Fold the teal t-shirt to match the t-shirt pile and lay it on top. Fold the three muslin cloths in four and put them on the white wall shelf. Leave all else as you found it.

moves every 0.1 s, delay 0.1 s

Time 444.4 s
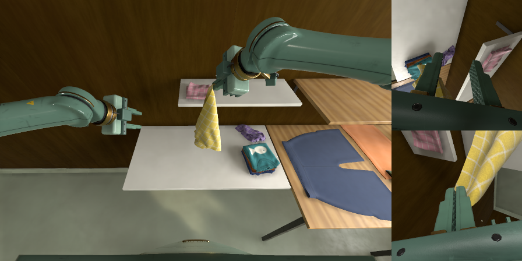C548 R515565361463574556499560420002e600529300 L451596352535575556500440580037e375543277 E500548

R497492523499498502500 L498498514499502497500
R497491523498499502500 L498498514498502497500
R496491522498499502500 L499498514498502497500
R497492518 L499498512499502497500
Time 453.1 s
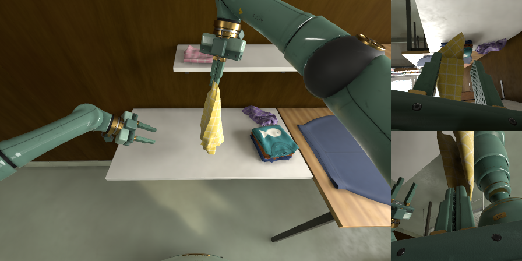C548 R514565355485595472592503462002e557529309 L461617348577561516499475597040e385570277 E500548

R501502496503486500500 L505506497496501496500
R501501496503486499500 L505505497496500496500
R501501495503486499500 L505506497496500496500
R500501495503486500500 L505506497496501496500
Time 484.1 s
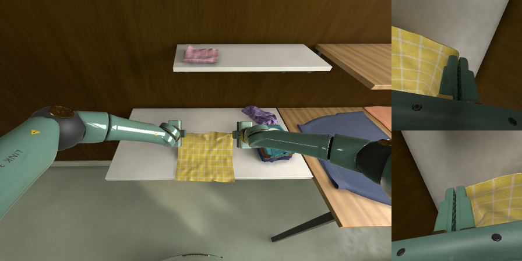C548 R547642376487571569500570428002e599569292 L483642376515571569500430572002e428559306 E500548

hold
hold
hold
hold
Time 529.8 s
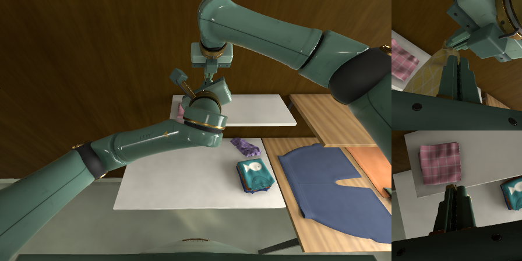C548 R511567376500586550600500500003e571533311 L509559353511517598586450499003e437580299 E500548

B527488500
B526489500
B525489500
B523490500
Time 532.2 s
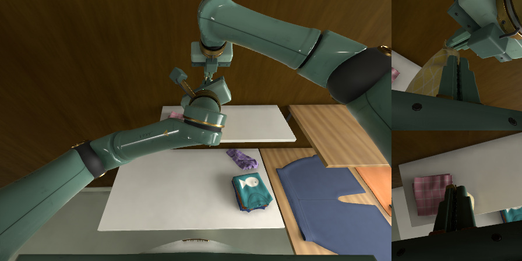C548 R510567379500587550600500500003e569533311 L509559356511517598586450500003e436578300 E500548

R496501526 L497502524500500500500
R498502523 L497503522
R500504517 L499504516
R502508511 L501508510
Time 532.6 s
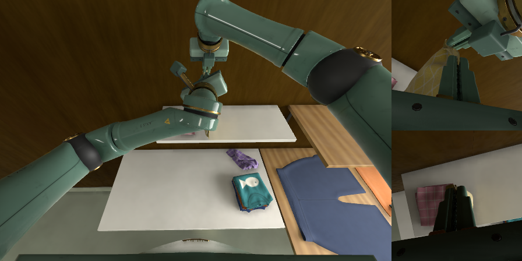C548 R510568388500587549600500499003e561534311 L508561364510517598586450500003e435575302 E500548

R503513507501499500500 L503513506
R505517504 L505517503
R507518503 L506518502
R508518501500500499500 L508517501
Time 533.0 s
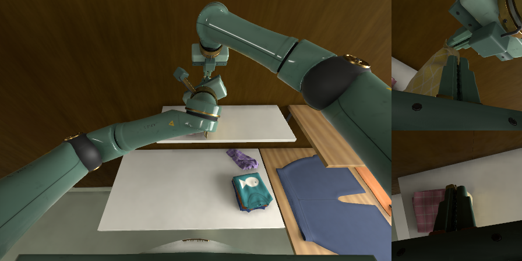C548 R511575390500587550600500500003e562538311 L510567367510518598586450500003e435576301 E500548

R509516500500500497500 L509516499
R511515499500500497500 L511515498
R513514499500500497500 L512514498500500501500
R514514499500500497500 L513514499
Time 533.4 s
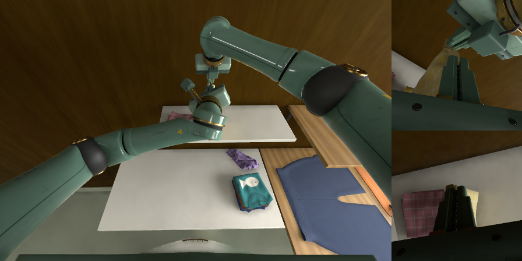C548 R516581391503587550600496500003e564541311 L514574367510518598586450500003e439578300 E500548

R514515499500500497500 L513515499
R514515500 L513515499
R513514499500500498500 L512514499
R513515499 L513514498e511500499
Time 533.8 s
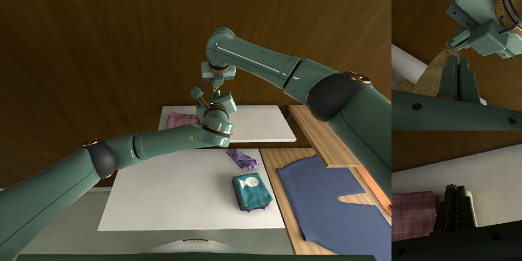C548 R522588391506587550600493500003e568544310 L520580367510518598587450500003e444579299 E500548

R514515499501500498500 L514515499
R515515500501500498500 L515515499
R515515500500500498500 L514515499
R513512499 L511512498
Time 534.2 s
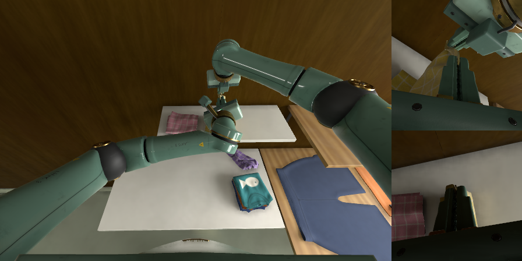C548 R527594391508586550600490500003e572548310 L526587367510518598587450500003e449580298 E500548

R510508499500500499500 L508508499
L504504499
R501502500
hold
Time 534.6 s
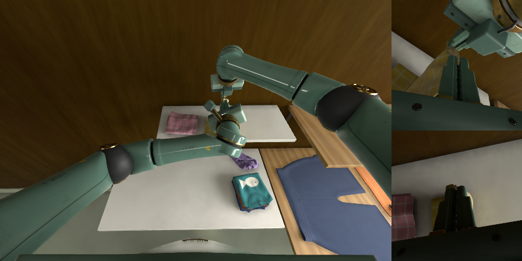C548 R530597391509586550599490500003e574549309 L528589367510518598587450500003e451580298 E500548

hold
R500499499
hold
hold
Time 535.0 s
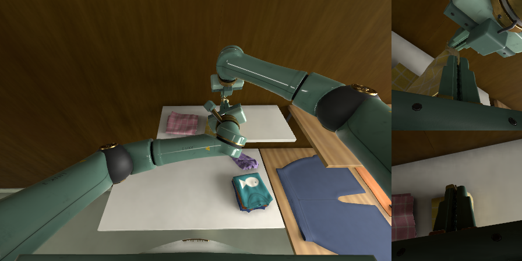C548 R530597390509586550599490500003e574549309 L528589367510518598587450500003e451580298 E500548

hold
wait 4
R502501502 L503501501
R505503504500500499500 L506503503500500499500
R509506506 L509506505
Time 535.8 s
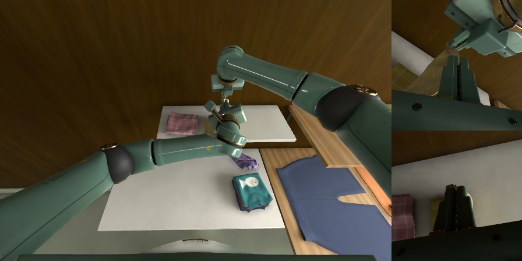C548 R531597391509586550599489500003e574549309 L529590368510518598586450500003e453580298 E500548

R512508506501500498500 L511508506500500498500
R513508506501500498500 L512508506
R513508505501500498500 L513509505500500498500
R513509504500500498500 L513509503500501498500
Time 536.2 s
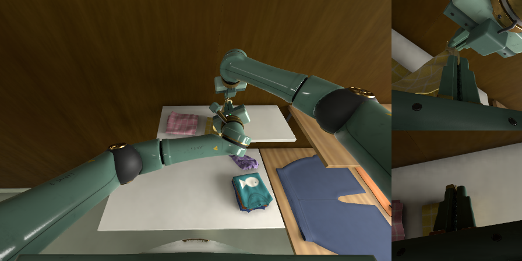C548 R536601394511586550599487500003e574551309 L534594371510518598585447501003e459579297 E500548

R513510503500500498500 L512510501500501498500
R513510502 L511510501500500498500
R513511501500500498500 L511511501500500498500
R512511501 L512511500500500498500
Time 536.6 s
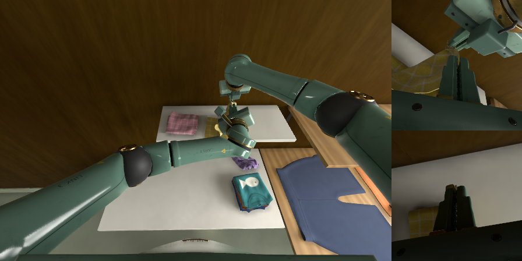C548 R542605395514586550599484500003e576553308 L539598372511517598583445500003e465579295 E500548

R511511500 L511511500500500498500
R510510500501500499500 L509509499500500498500
R508507500 L506506499
R504503500500500499500 L504503499
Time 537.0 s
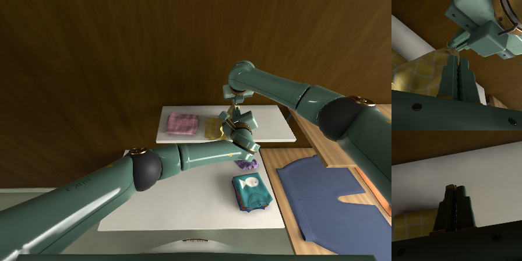C548 R546609395515585550599483500003e577555307 L543602372512517598582443500003e470579293 E500548

hold
hold
L499499499
hold
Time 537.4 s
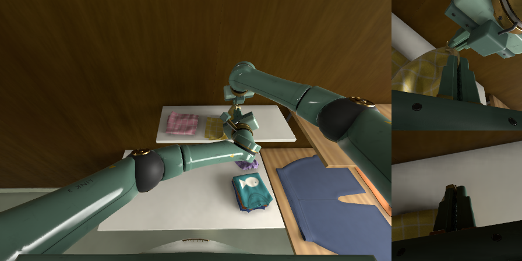C548 R546610396515585550598483500003e577555307 L543603372512517598582443500003e471578292 E500548

R500500499
R500500498 L499499498500500499500
R499500495500501501500 L498500495500501498500
R498501491500502502500e508498499 L496501491500502497500
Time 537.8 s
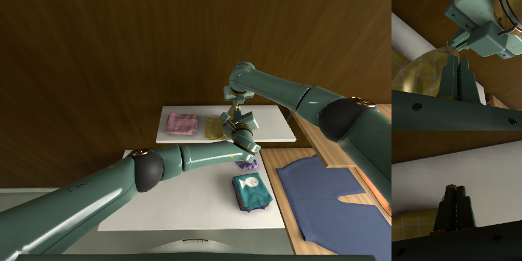C548 R546610395515585550599483499003e578555307 L543603371513517598581442500003e469579292 E500548

R496502488500502503500 L493502488500503496500
R496502487500503504500 L491502487500503494500
R494502488500503505500 L490503488500502493500
R494503490500503504500 L490503490500502492500e482506502
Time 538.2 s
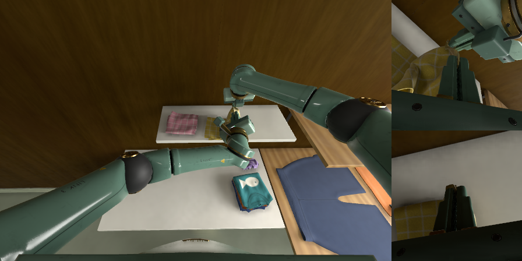C548 R544610390512586550599489496003e583555306 L539604366517516597577436497003e461583293 E500548

R493504491500502504500 L489505492499501491500e482506501
R491504493500502504500 L487505494498500490500
R490505493500502504500 L486507494497500489500
R489505494500502503500 L486507494498500489500
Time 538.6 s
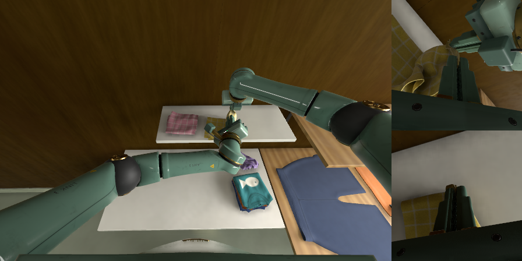C548 R541612387509586549600494492003e584556305 L534606363521517596567426498003e454586293 E500548

R489506495501502503500 L485508495498500489500
R489506496501501504500 L485508497498500489500
R490506497500501504500 L486509498497500490500
R490506499500501503500 L487509498497500490500
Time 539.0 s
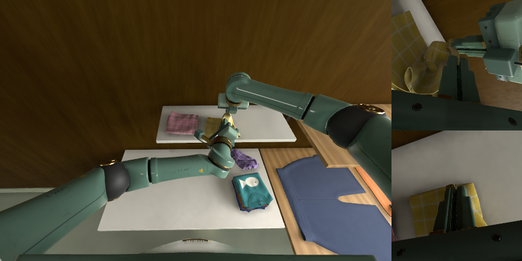C548 R536615385506587550600499490003e583558305 L528609362523517596554416501003e446590291 E500548

R490507500500501503500 L488509499497500489500
R490508500501500503500 L487510500497499489500
R491508500501500503500 L488510500497499489500
R491508500 L489511500496499489500
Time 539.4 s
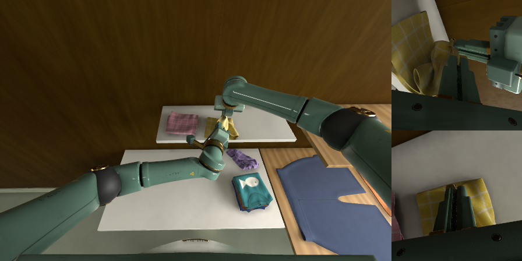C548 R532618385502586550599503490003e580560305 L523614362525517595541409506003e441593289 E500548

R491508500500500502500 L489512501496499489500
R491508501500500502500 L489511501497499490500
R493507501501500502500 L491509501498499492500
R496504501501500502500 L494505501498499495500
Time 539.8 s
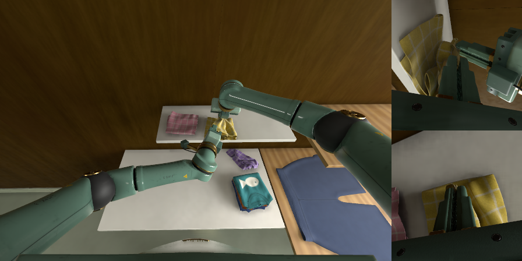C548 R529622386500586550599506490003e578562305 L519618363526518595527404511003e438595287 E500548

L498502500499500497500
R500500500
R500500499
hold
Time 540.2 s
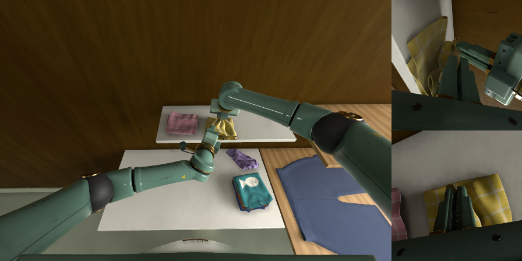C548 R528622386499586551599507490003e577562305 L519619363527518595525404511003e437595286 E500548

R501498500500499499500 L501498500501500502500
R502496500 L505495500502499505500
R504492500500498499500 L509490500503499508500
R505488501500497498500 L512486500504499512500
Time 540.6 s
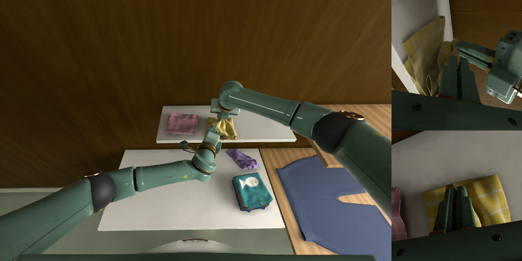C548 R529621386499586551599506491003e578562305 L521617363525517595531405509003e440594287 E500548

R505485502499496497500 L513482500505499514500e515491508
R503483502499496497500 L512480500505498515500
R502482502500496497500 L509478501505498515500
R501481503500496498500 L507478502505498516500
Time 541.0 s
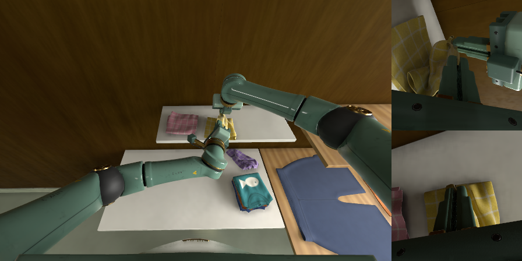C548 R531614387500587550600502497003e579558306 L525610363520515597550413504003e446591290 E500548

R501480503500497498500 L504476502505499515500
R499478503 L502475502503499515500
R497475504500499499500 L500473503502499514500
R494474504 L498470504501500513500
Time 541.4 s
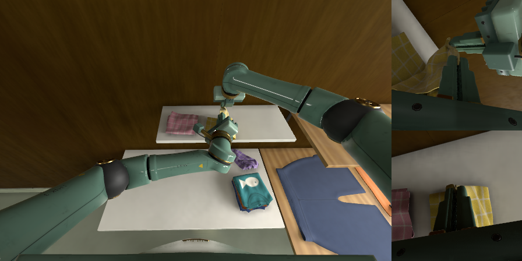C548 R530605389500587550600500500003e579554307 L526599365515514598568426501003e448587293 E500548

R493472505 L497469505500500513500e499484513
R491471505 L497468506500500514500e499482514
R490471505 L497469506500500513500e500483512
R490472505 L496470505500500512500
